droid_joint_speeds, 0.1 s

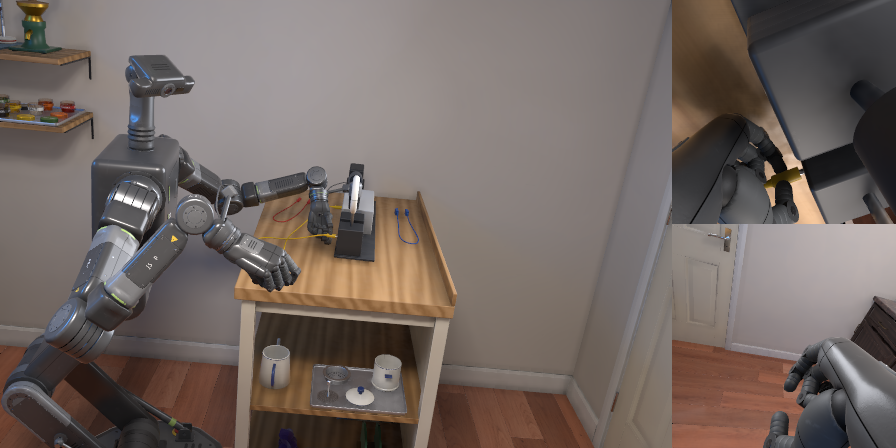R joints -18 61 63 129 73 -87 43, 341 -451 243, 33 26 -91, 88 -42 20, 11, tips 18 28 106, 18 66 108, 6 43 75, -10 40 66, -21 39 59. L joints 42 39 -14 72 82 -98 108, 533 282 56, 16 -97 -20, 4 -20 98, 0, tips 16 -36 105, 19 -56 108, 6 -46 63, -10 -44 56, -22 -42 50. Torso joints 307. Base. Camera 286 -1594 812, 13 93 -35, 99 -10 9

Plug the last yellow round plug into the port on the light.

[0.00, 0.00, 0.00, 0.00, 0.00, 0.00, 0.00, 0.88, 0.000, 0.000, 0.000, 0.000, 0.000, 0.000, 0.000, 0.000, 0.000, 0.000, 0.000, 0.000, 0.000, 0.000, 0.000, 0.00, 0.00, 0.00, 0.00, 0.00, 0.00, 0.00, 1.00, 0.009, -0.021, -0.030, 0.012, 0.011, -0.021, 0.000, 0.000, 0.000, 0.000, 0.000, 0.000, 0.000, 0.000, 0.000, 0.000, 0.000, 0.000, 0.00]
